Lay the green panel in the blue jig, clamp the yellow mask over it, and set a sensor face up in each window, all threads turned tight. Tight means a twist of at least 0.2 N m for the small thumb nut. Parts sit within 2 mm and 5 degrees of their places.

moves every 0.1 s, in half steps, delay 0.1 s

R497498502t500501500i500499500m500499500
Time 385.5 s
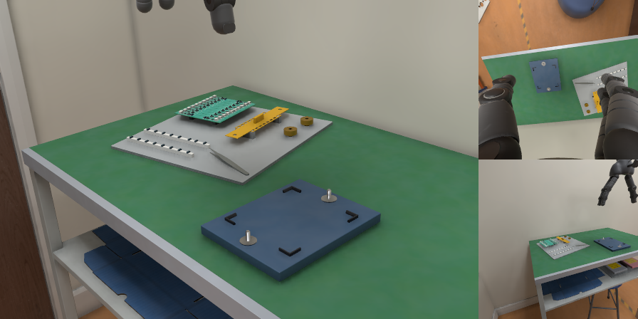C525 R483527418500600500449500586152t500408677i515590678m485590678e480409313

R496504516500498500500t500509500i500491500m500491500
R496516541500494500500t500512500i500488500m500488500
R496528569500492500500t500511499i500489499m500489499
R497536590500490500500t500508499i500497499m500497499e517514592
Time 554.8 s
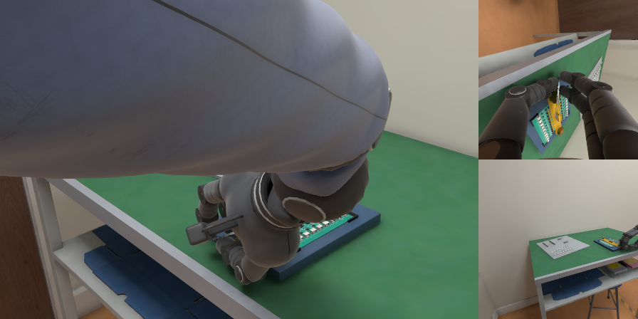C525 R491594399466564569471423557000t500490677i515511678m485511679e470486253

R496490505467500482500t500507497
R495486507456498477500
R494488506455498478500t500507497
R496486505455498478500
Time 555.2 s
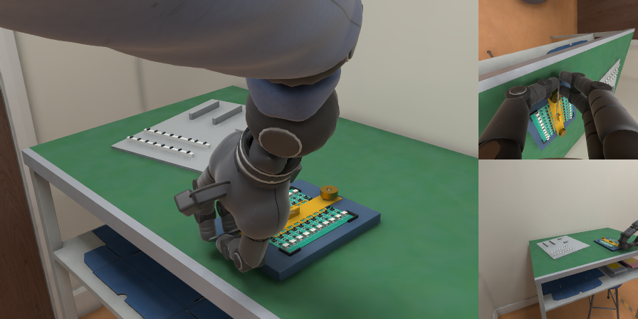C525 R491592399476583549462445574000t500490677i515511678m485511679e476480261

R496488505454500476500i500494497
R495488507454500476500
R495488507452498477500e559448621
R495492507452498477500e557446641
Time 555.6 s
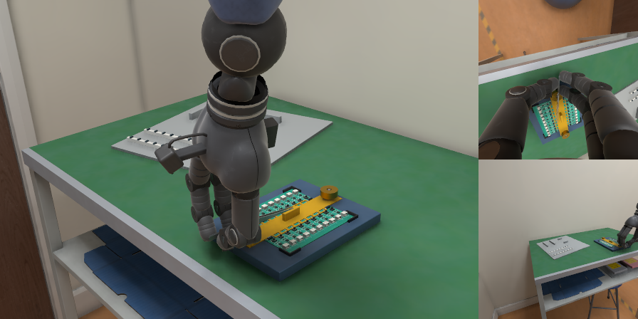C525 R491591400490597521455477586000t500490677i515511678m485511679e487472280

R496494509456500477500e548454638
R497498506470500485500
R497496502
R496498498
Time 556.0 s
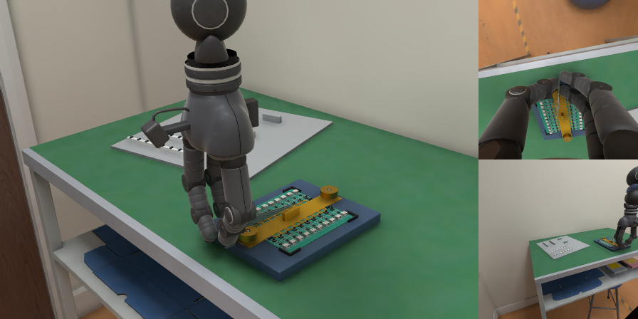C525 R491591400500600501454499589000t500490677i515511678m485511679e493466298

hold
hold
hold
hold
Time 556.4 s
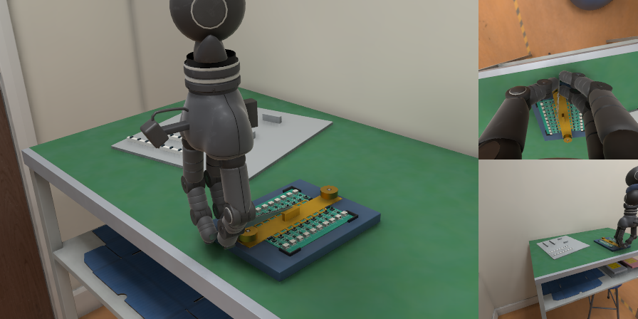C525 R491591400500600500454500589000t500490677i515511678m485511679e494466300

hold
hold
R498500501
R497504502
R495506503
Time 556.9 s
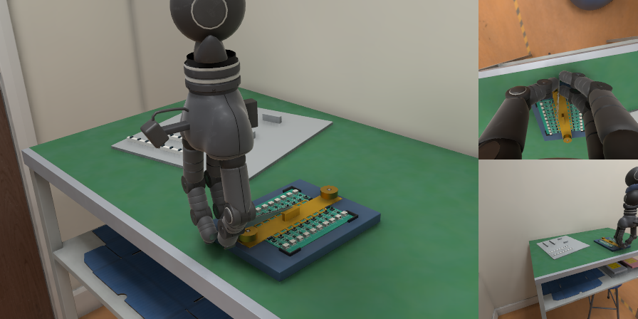C525 R491591400500600500454500589000t500490677i515511678m485511679e494466300

R497506502
hold
R498500501
hold
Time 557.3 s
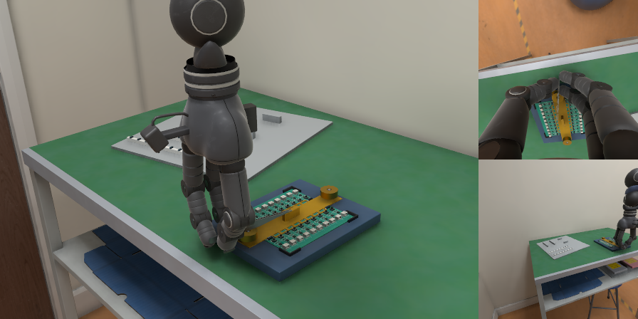C525 R491593401500600500454500589000t500490677i515511678m485511679e494467300

hold
hold
Rt500504499i500497499m500496499
Rt500501500i500499500m500499500
Rt500498500i500501500m500502500
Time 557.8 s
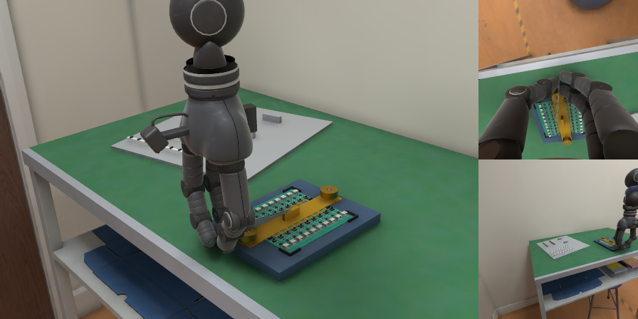C525 R491593401500600500454500589000t500490677i515511678m485511679e494467300

Rt500497500i500503500m500503500
Rt500496499i500504499m500504499
Rt500493500i500506500m500507500
Ri500504500m500506500
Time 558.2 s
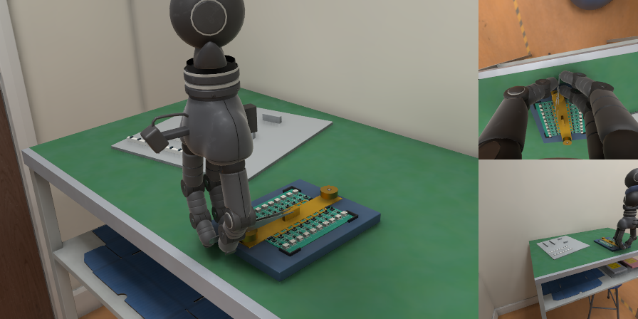C525 R491593401500600500454500589004t500487677i515513678m485513679e494467300

Ri500502500m500503500
Rm500500499
hold
Rt500500499
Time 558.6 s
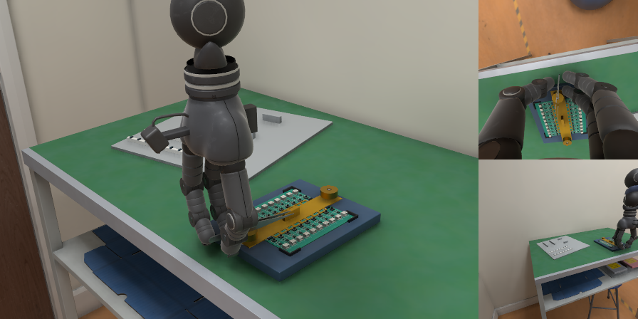C525 R491593401500600500454500589013t500481676i515517678m485517678e494467300

hold
R497494502
R496492500
R496492500
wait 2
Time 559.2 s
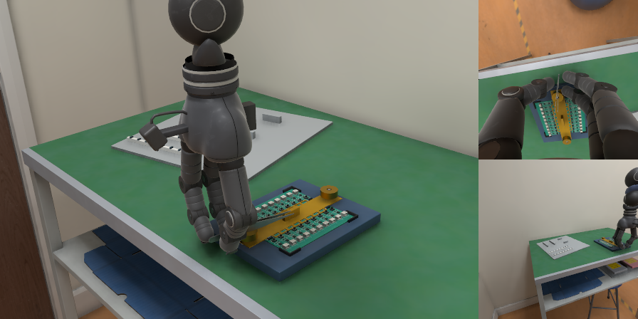C525 R490592401500600500454500589014t500481676i515517678m485517678e494466300

hold
Rt500504500i500496500m500496500
hold
Rt500504500i500496500m500496500
Rt500504500i500495500m500496500
Rt500504500m500496500
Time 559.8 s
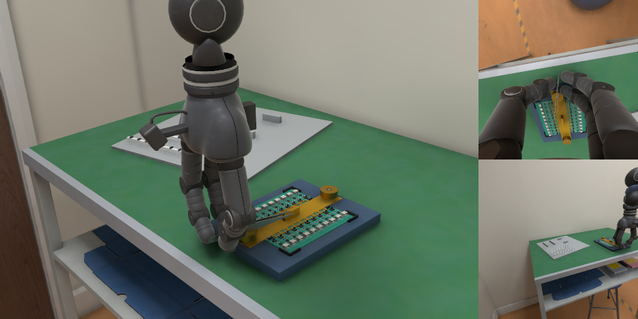C525 R490592401500600500454500589006t500485676i515513678m485514678e494466300

Rt500504500i500495500m500496500
Rt500501500i500496500m500495500
Rt500501499i500499499m500499499
Rt500504498i500498498m500497498
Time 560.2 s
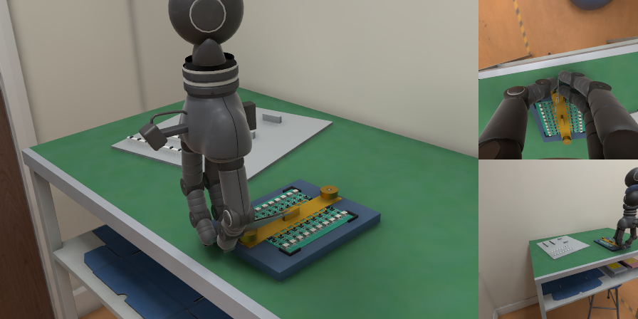C525 R490592401500600500454500589000t500488677i515510678m485511678e494466300

Rt500507497i500496498m500496498
hold
hold
hold
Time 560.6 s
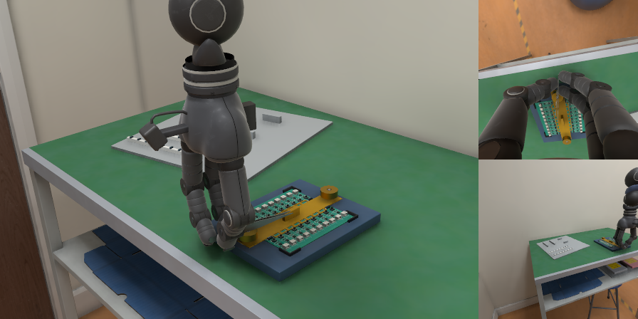C525 R490592401500600500454500589000t500489676i515509678m485510678e494466300

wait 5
R497494499t500505498
R497488502t500504499i500497499m500497499
R492468510t500503499
R482452520498498501500i500498499
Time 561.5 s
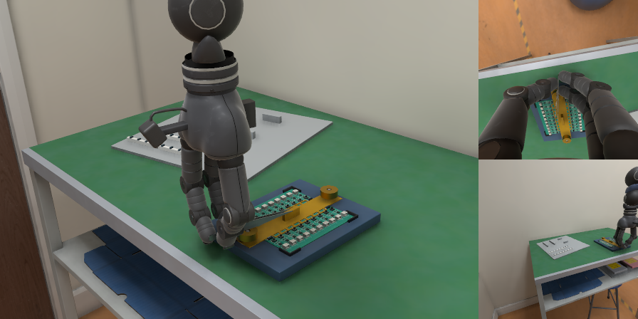C525 R490591401500600500454500589000t500489676i515509678m485510678e494466300

R462456546498492504500m500498499e509472551
R443472573497488506500t500503499e514454591
R432488586495484507500e516462614
R430494590496484509500e512482609
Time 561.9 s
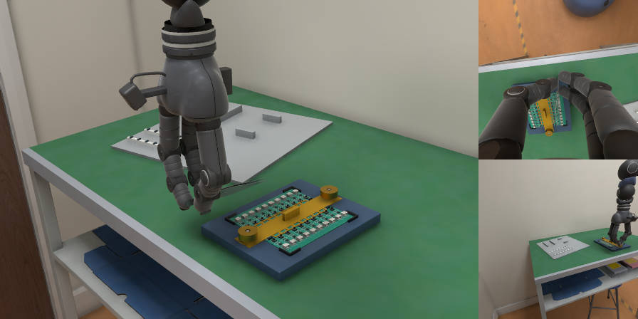C525 R482584412497600499448500586000t500488676i515510678m485511678e496459310

R429498588494484510500e511502610
R430496587496486509500e505502611
R430496590495486507500t500502499
R428498591495484507500e496502616
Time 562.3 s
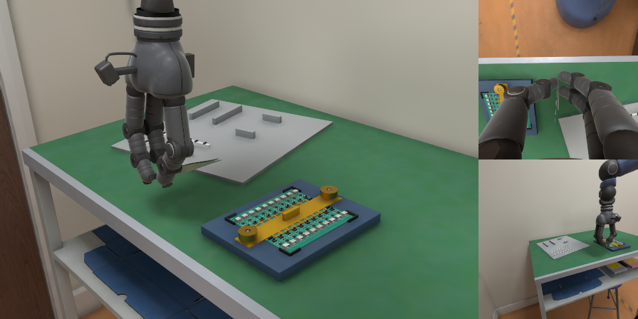C525 R465583432491599493438499578000t500488676i515510678m485511678e498456341

R428498591496484509500e485476625
R430498590495484507500i500499500e479470623
R430496590495484507500e476490618
R429498588495486507500e473512616
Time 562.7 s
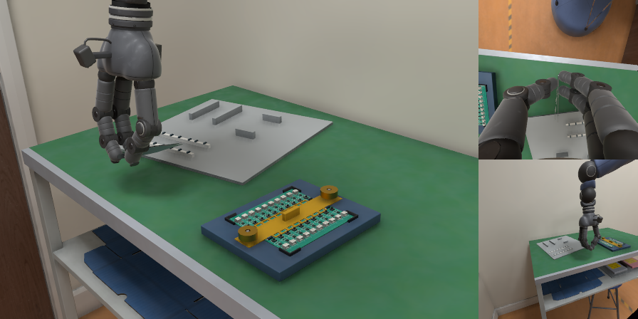C525 R450584451486598488429499570000t500488676i515510678m485511678e494452368

R431496589495486507500e470512610
R430498587495486507500e461512615
R432502586494486506500
R437508579494486506500
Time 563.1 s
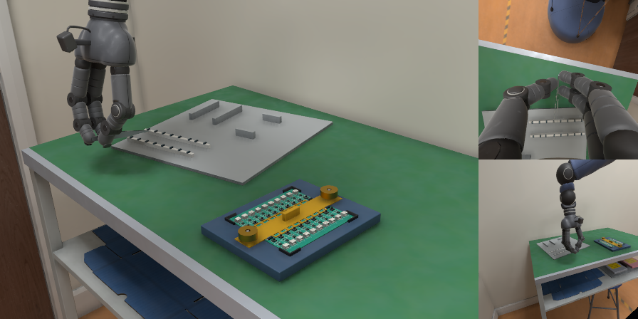C525 R438584467483597482423498564000t500488676i515510678m485511678e488453386

R453518555498490504500
R473526530499494503500
R490520511
hold
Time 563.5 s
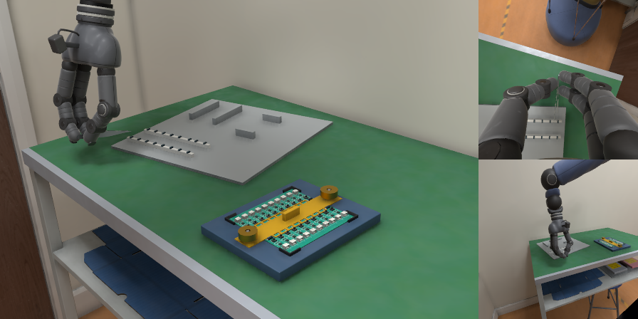C525 R430588477481596479419497559000t500488676i515510678m485511678e482458402

hold
R497498499
hold
Ri500497499
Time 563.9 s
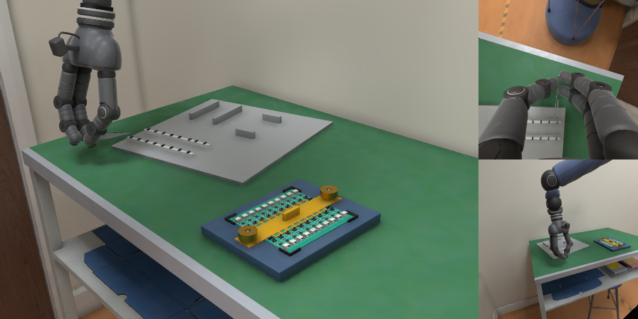C525 R430588477481596479419497559000t500488676i515510678m485511678e482459403

hold
hold
hold
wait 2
R498508508
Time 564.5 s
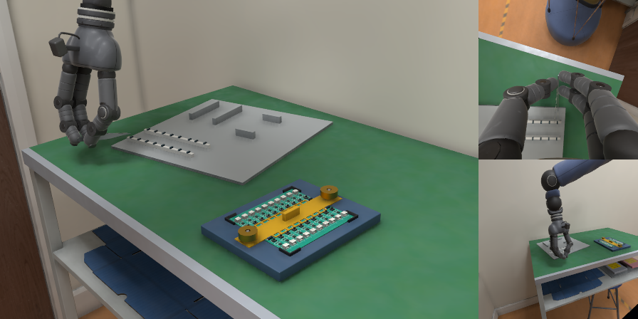C525 R430588477481596479419497559000t500488676i515510678m485511678e482459403

R499516514
R498514513
hold
hold
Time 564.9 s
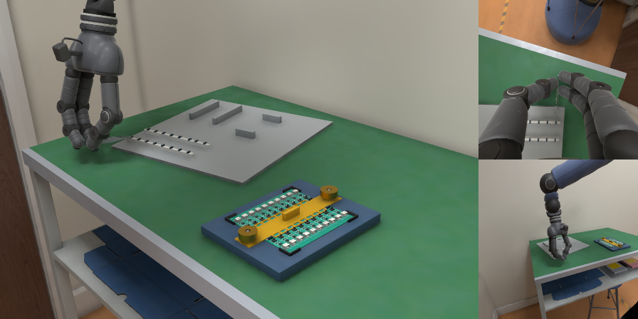C525 R430591479481596479419497559000t500488676i515510678m485511678e481461405

hold
R498498501
R499502503
R499504503
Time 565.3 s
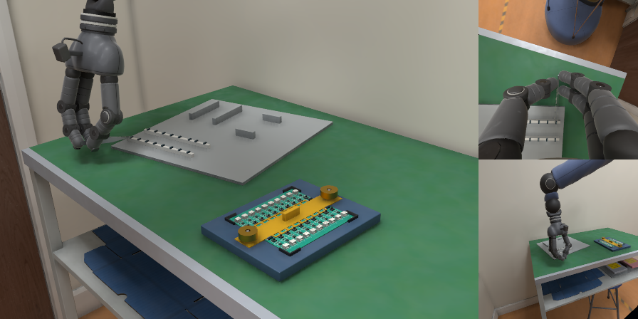C525 R430591479481596479419497559000t500488676i515510678m485511678e481461405

R498506501
hold
hold
hold
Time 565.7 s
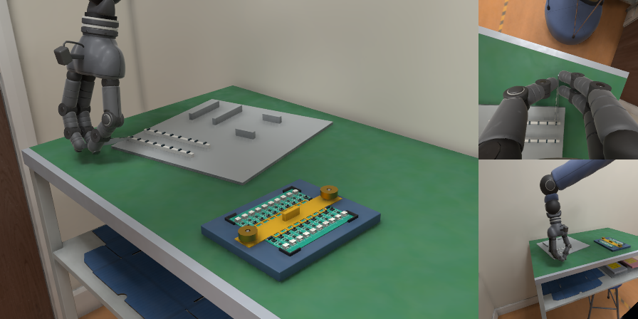C525 R430592480481596479419497559000t500488676i515510678m485510678e481462405

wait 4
Rt500506498i500496498m500497499
Rt500510496i500492497m500493498
Rt500512495i500490496m500491497
hold
Rt500512495i500490496
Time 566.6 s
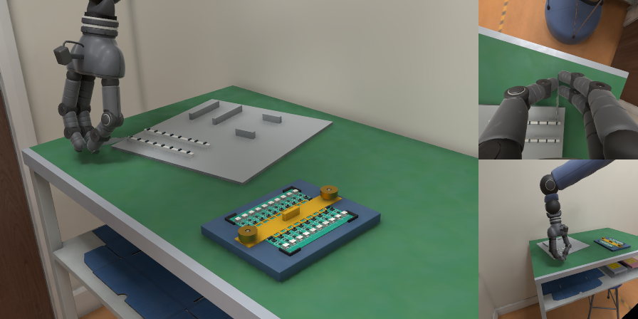C525 R430592480481596479419497559000t500489676i515509678m485510678e481461405

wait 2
R498496501
R498492501
R497486502
R496468500e497476499
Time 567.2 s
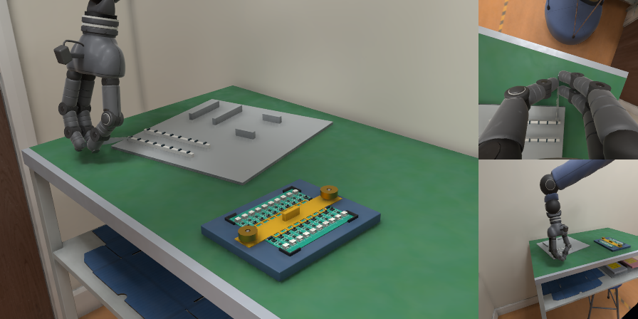C525 R430592480481596479419497559000t500490676i515509678m485510678e481461405

R501446497e495456496
R515430486497502499500e493422488
R531428470495504503500e501420469
R552448451495506503500e515448450
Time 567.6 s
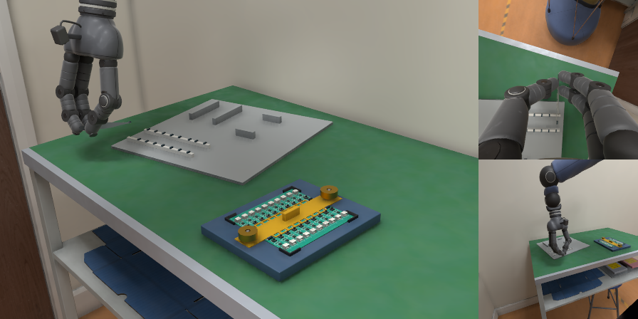C525 R432581478481596478420497559000t500490676i515509678m485510678e480447401

R568476435493508504500e527482435
R576494428492508507500e529496434
R576498428492508507500
R575498431493508504500
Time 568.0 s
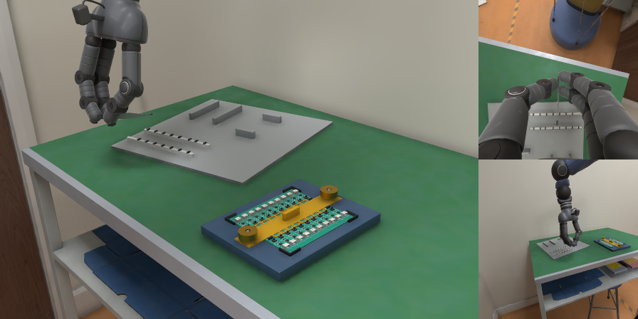C525 R445576466477594476423497563000t500490676i515509678m485510678e485444390

R574498432493506504500
R572498430493506504500
R574498429493508504500e515496447
R576498428493508504500e511492452
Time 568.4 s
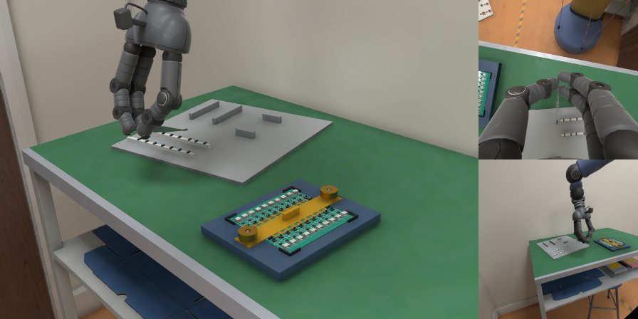C525 R463576449471592473427497568000t500490676i515509678m485510678e490443373

R577496430493508504500
R574498432493508504500
R574498429493508504500
R574498429493506504500e506496466
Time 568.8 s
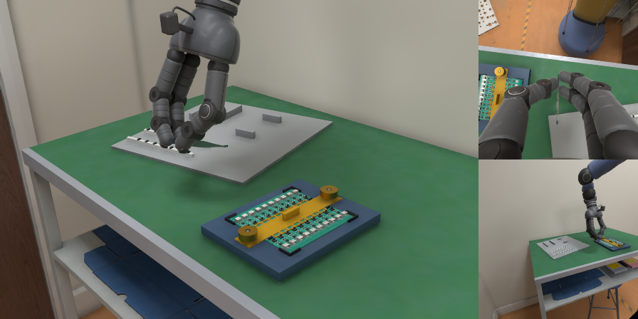C525 R477576436467590471431497572000t500490676i515509678m485510678e492442365

R574498429493506504500
R575496431493506504500
R575498431493508504500t500511495m500490496e503502485
R570502434495508503500e496486505
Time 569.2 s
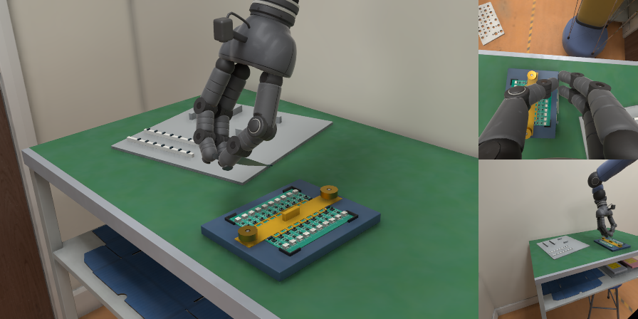C525 R495576419461587469435497576000t500490676i515509678m485510678e494442356

R561510441495506503500e495490512
R541520460e500510516
R521528481497502499500
R505520493
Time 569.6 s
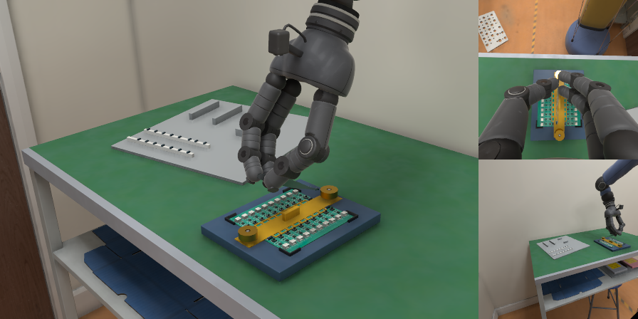C525 R507580408458585469438498579000t500490676i515509678m485510678e493442357

R499506498
hold
hold
hold
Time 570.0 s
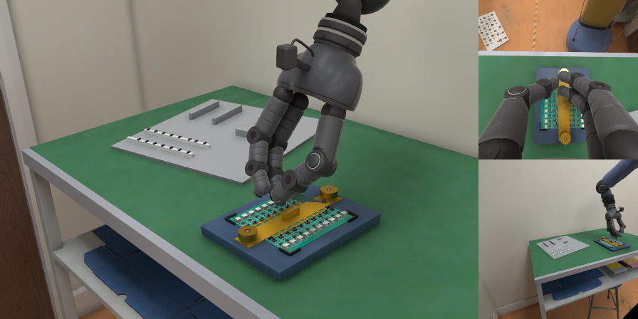C525 R508582407458585469439498579000t500490676i515509678m485510678e494442357

hold
hold
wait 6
R494504501
R493510500
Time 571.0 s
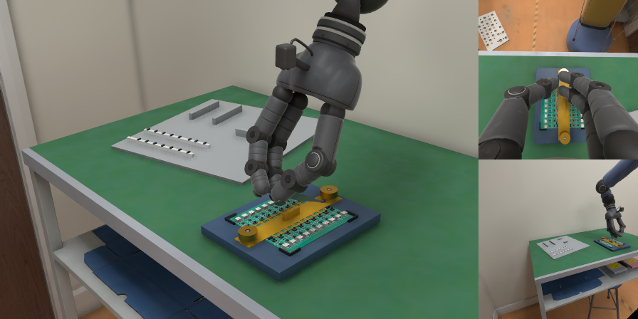C525 R507582408458585469438499579000t500490676i515509678m485510678e494442357

R493508500
hold
R497498502
R498500501
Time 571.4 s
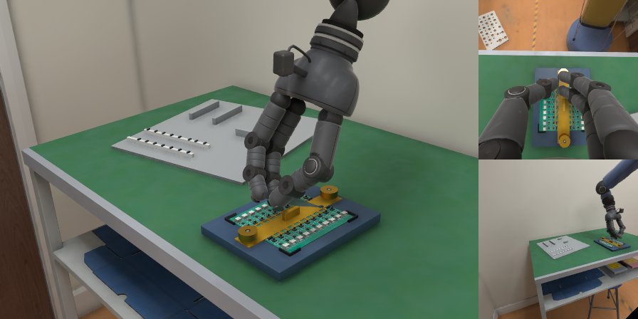C525 R507583408458585469438499579000t500490676i515509678m485510678e494444357

hold
hold
R498498501
R499498503
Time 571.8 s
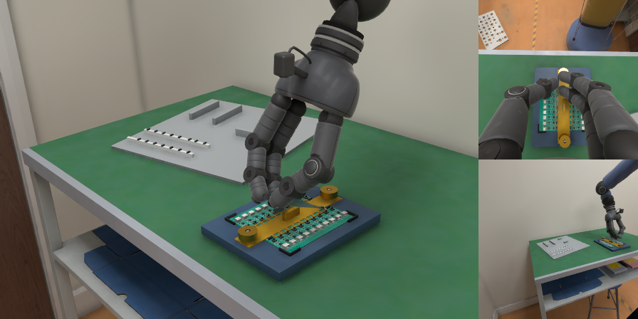C525 R507584408458585469439499579000t500490676i515509678m485510678e494444357

hold
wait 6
Rt500509496i500492496m500493497
Rt500507497i500493497m500494497
Rt500506498i500494498m500495498
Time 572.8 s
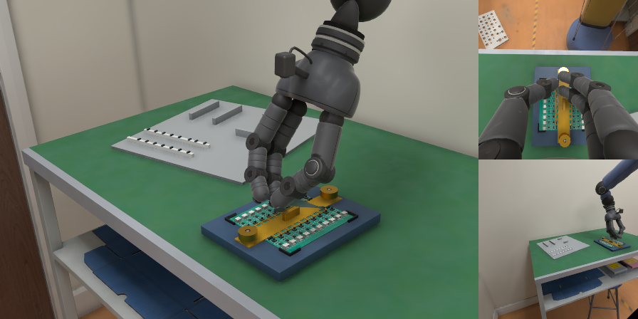C525 R507584408458585469439499579000t500490676i515509678m485510678e494444357

Rt500505498i500495498
Rm500496498
Rt500505498i500495498
hold
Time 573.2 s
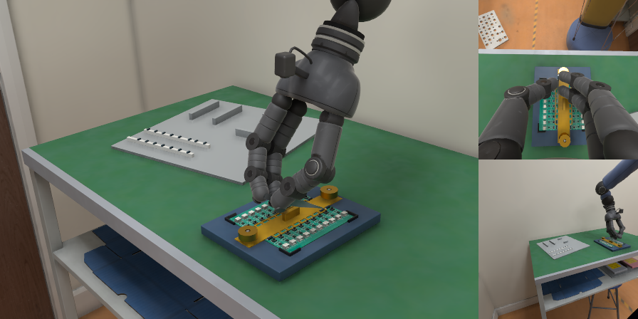C525 R507584408458585469439499579000t500489677i515509678m485510678e494444357

Rt500504498i500496498m500496499
hold
hold
R497494499
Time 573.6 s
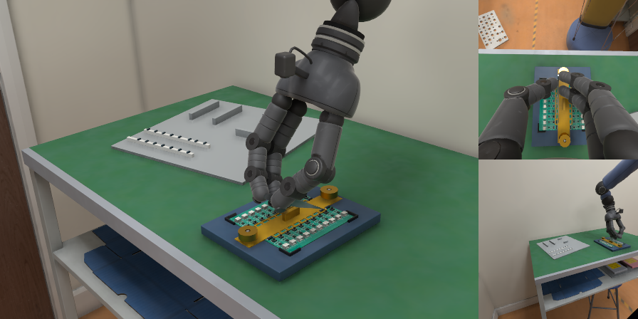C525 R507584408458585469439499579000t500489676i515509678m485511678e494444357

R495488503t500504499i500497499
R483476515t500503499m500497499
R470468532502498499500
R451474554502494496500
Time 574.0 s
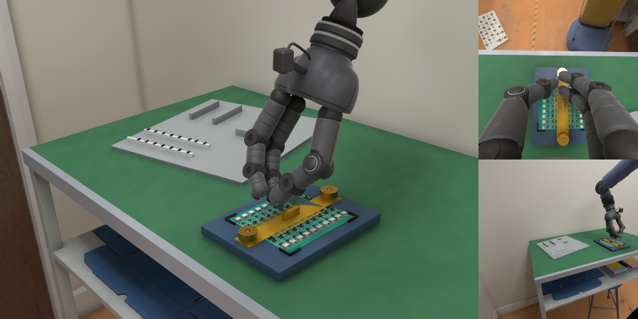C525 R506582409458585469439499579000t500488677i515509678m485510678e494443357

R433486572504492495500i500497499e492494535
R423494582504492495500e491498544
R424496584504494495500
R422498585504494495500
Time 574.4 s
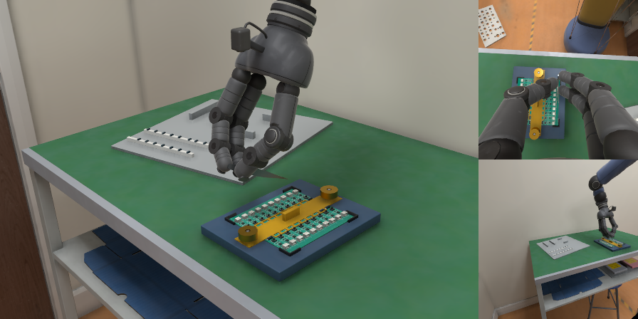C525 R494579423462587469435499576000t500488677i515509678m485510678e492440363

R423498582507494496500
R421496583507492496500e487506554
R424496584507492496500e484504560
R420496586504492495500e483510563
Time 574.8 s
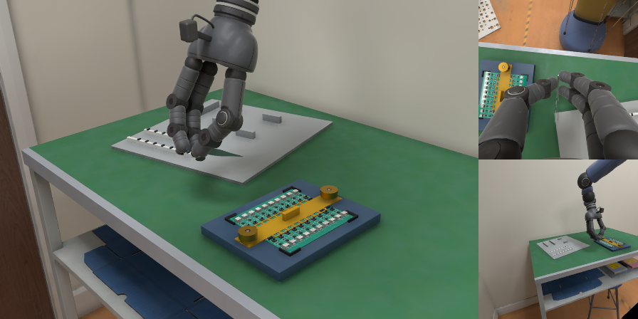C525 R477579442467590470430499571000t500488677i515509678m485510678e489441376

R422498585506494494500e482512564
R422498585507494496500e479510563
R424496584507492496500e476508565
R423498582507492496500e473512569
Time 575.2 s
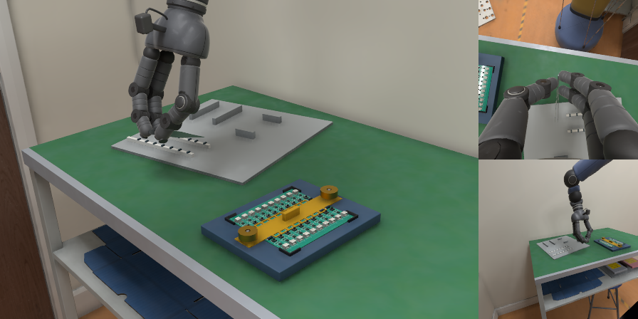C525 R463579458472592471427499568000t500488677i515509678m485510678e486442386

R421498583507494496500e470512571
R424498584505494497500
R426500583507492496500
R434518573507492496500
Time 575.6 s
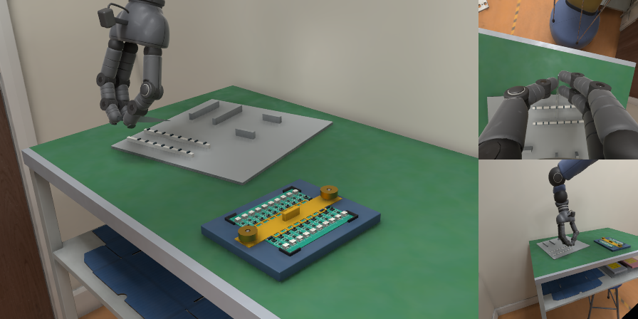C525 R447579475476593473423498564000t500488677i515509678m485510678e479444402

R444540558505494497500
R466550534503496498500e484538540
R487546514e491530524
R497528502e500520507
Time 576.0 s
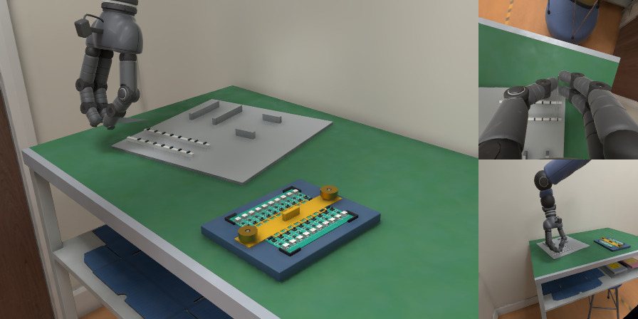C525 R436586488479595475420498560000t500488677i515509678m485510678e473450414

hold
hold
hold
hold
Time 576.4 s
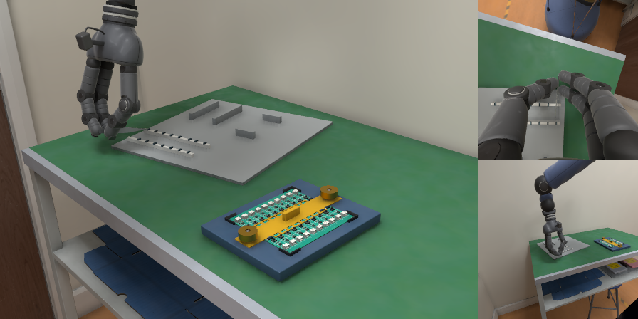C525 R436590488479595476420498560000t500488677i515509678m485510678e473452415

hold
hold
R501498502
R501500506
R501500506
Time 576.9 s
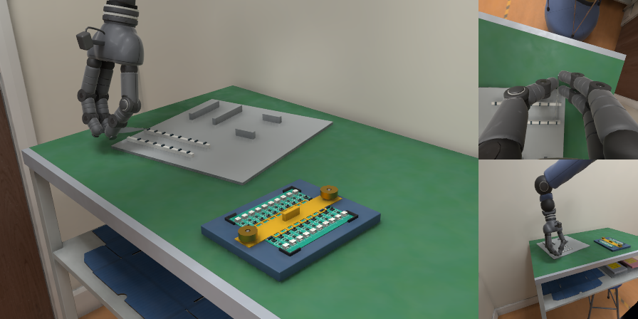C525 R436590488479595476420498560000t500488677i515509678m485510678e473452415

R500502504
R499504503
R499506503
hold
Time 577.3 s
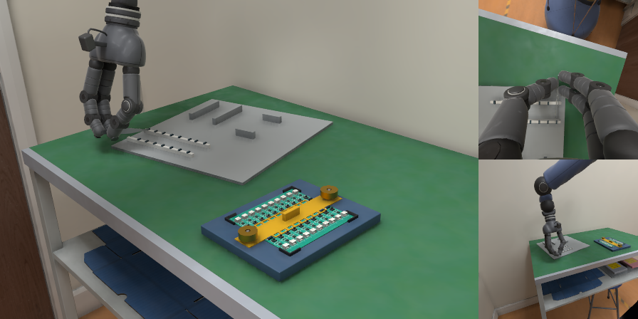C525 R437591489479595476420498560000t500488677i515509678m485510678e473453416

hold
hold
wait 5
R497494499
R497490499
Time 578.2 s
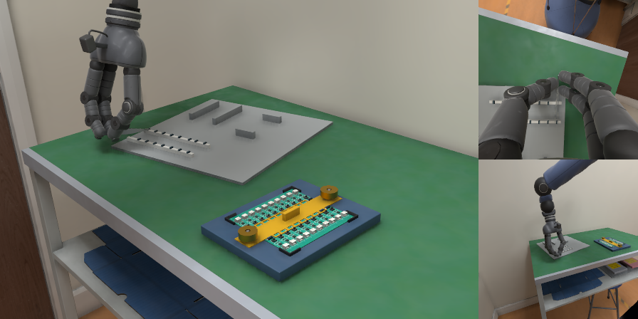C525 R437591489479595476420498560000t500488677i515510678m485510678e473453416

hold
R496498500
R496502500i500498499
R496502500
